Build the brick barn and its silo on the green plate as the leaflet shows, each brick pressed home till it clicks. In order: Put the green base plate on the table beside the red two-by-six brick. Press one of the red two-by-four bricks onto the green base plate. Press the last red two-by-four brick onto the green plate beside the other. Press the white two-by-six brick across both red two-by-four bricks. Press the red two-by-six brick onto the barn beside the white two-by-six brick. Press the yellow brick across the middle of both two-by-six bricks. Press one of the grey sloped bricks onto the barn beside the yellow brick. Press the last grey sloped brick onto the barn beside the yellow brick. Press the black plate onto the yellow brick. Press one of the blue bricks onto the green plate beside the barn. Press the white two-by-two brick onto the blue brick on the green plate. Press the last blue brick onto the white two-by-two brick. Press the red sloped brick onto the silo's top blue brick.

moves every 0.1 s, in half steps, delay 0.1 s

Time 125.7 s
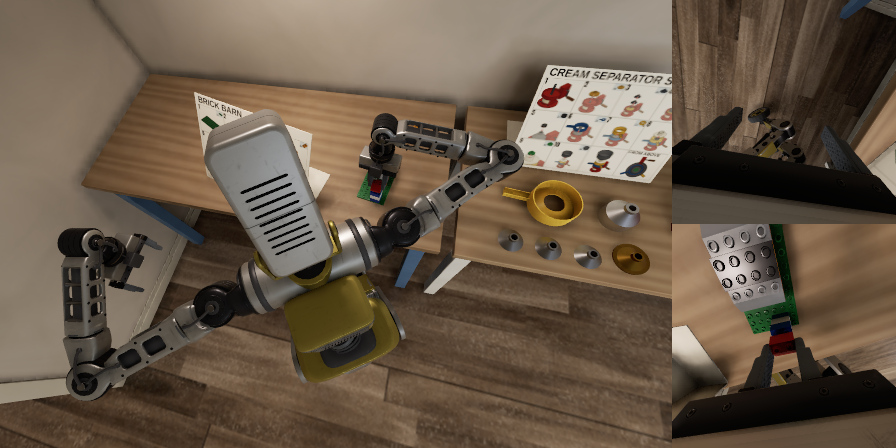C566 R511706369493598484592500461031e583662357 L350693304500600500520500598110e352670240

R499518502
R501510503
hold
R497502501
R496502498
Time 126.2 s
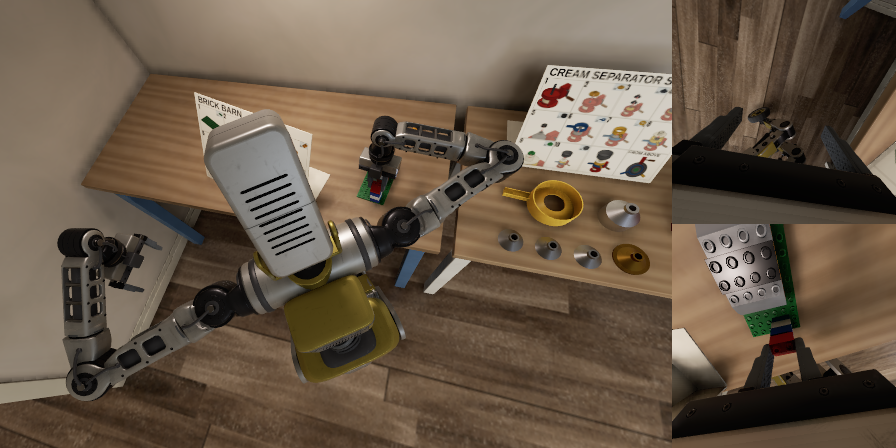C566 R511708370493598484592500461031e583663357 L350693304500600500520500598110e352670240

R500502496
hold
R504502500
R504506502
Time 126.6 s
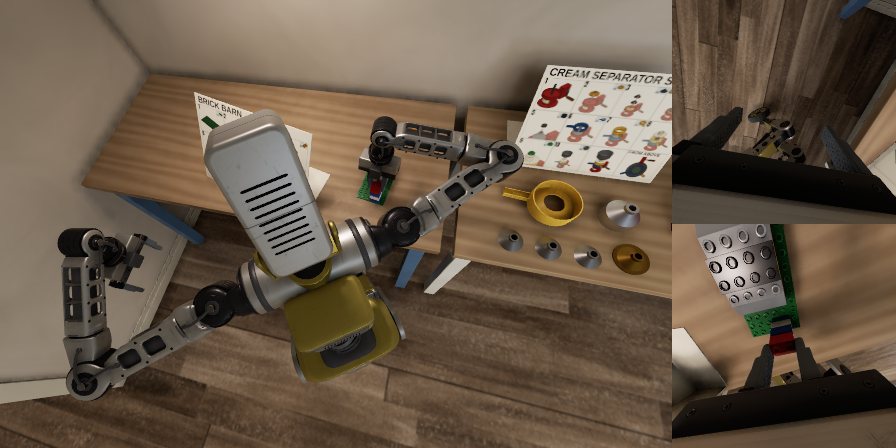C566 R511708369493598484592500461031e583663357 L350693304500600500520500598110e352670240

R502512501
R499516502
R499518502
hold
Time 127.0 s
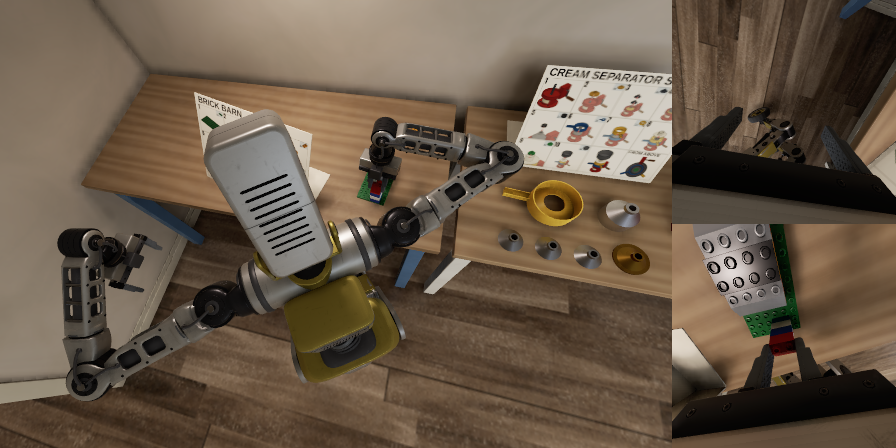C566 R511709369493598484592500461031e584663357 L350693304500600500520500598110e352670240

hold
R500510500
R500502500500500500515
hold
hold
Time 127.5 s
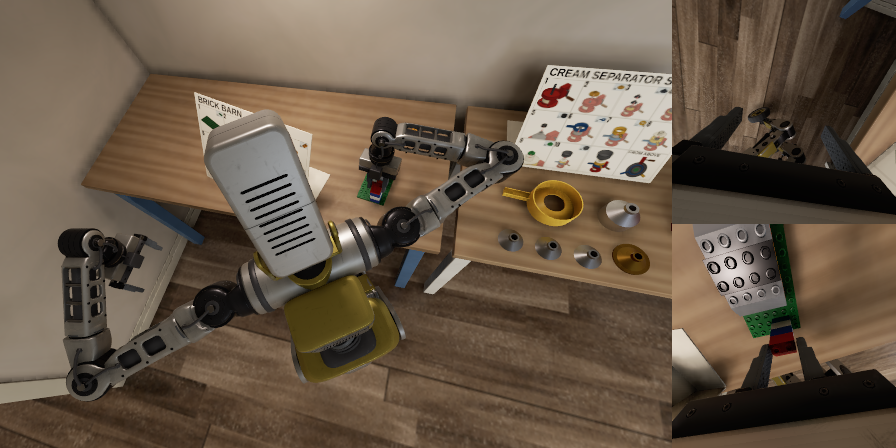C566 R511709370493598484592500461046e583663357 L350693304500600500520500598110e352670240

R500498500
R499496502
R499484502
R500466500
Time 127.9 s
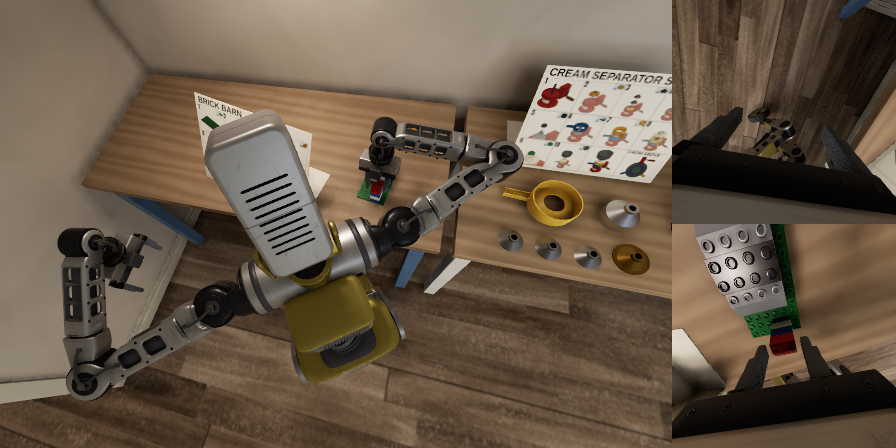C566 R511709370493598484592500461046e583663357 L350692304500600500520500598110e352670240

R501442498
R500426496500500500512
R500414494
R502410486498500499517
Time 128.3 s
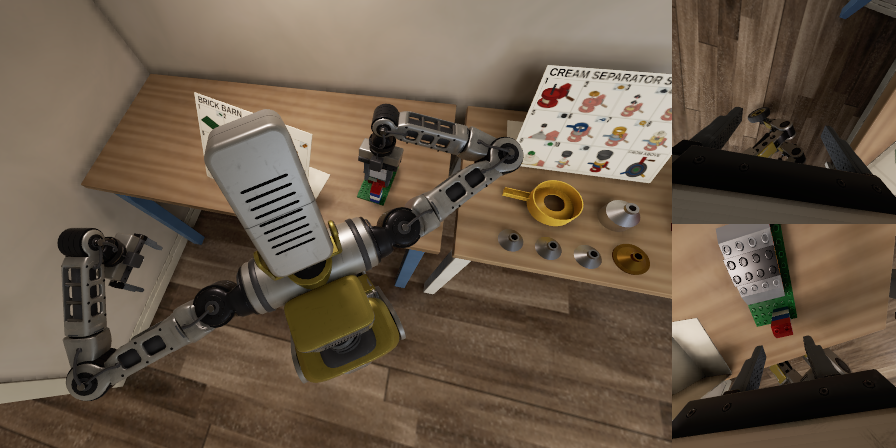C566 R511696369493598484592500461058e582661358 L350692304500600500520500598110e352670240

R504420469e494470504
R506440459
R507474462
R505504472
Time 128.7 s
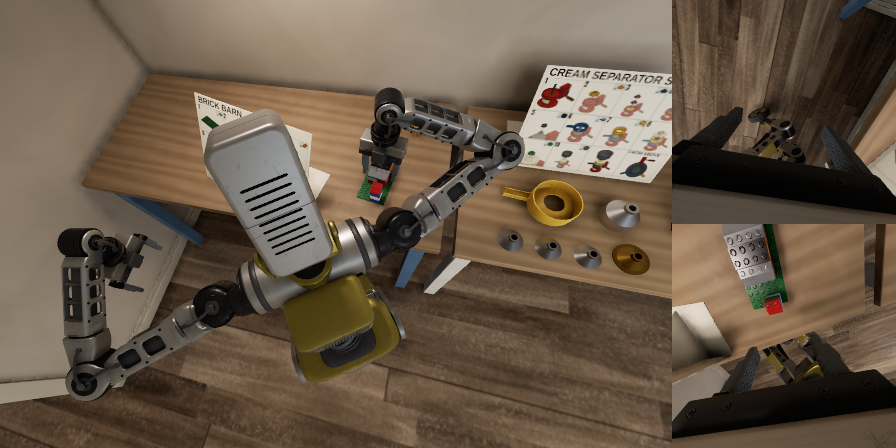C566 R512680362493598484592500461070e581655359 L350692304500600500520500598110e352670240

R502512484
hold
hold
hold
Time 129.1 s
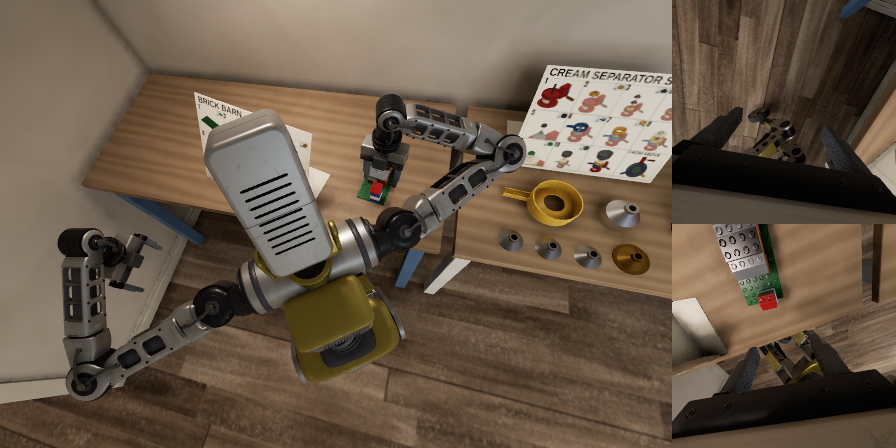C566 R513682360493598484592500461070e582656358 L350693304500600500520500598110e352670240

hold
hold
hold
hold
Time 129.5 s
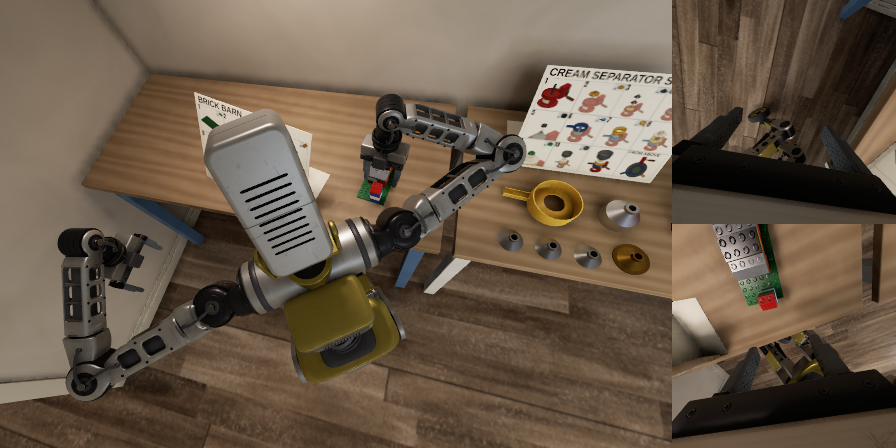C566 R513682360493598483592500461070e582656358 L350693304500600500520500598110e352670240

hold
hold
hold
hold
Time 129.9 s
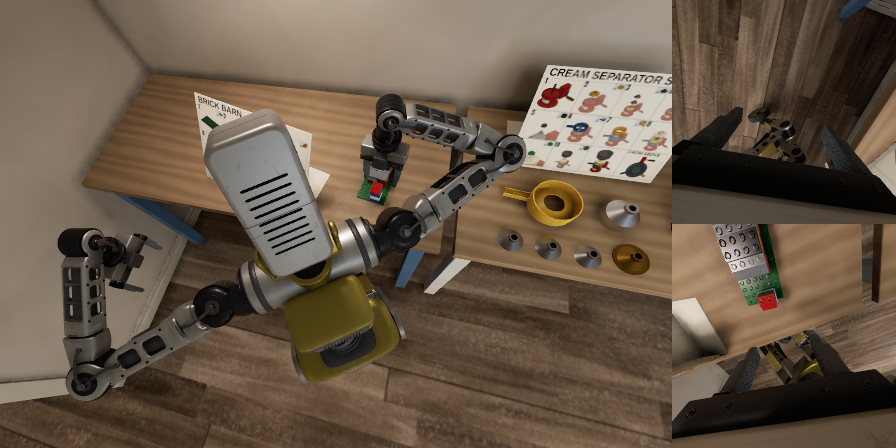C566 R513682360493598483592500461070e582656358 L350693304500600500520500598110e352670240

done
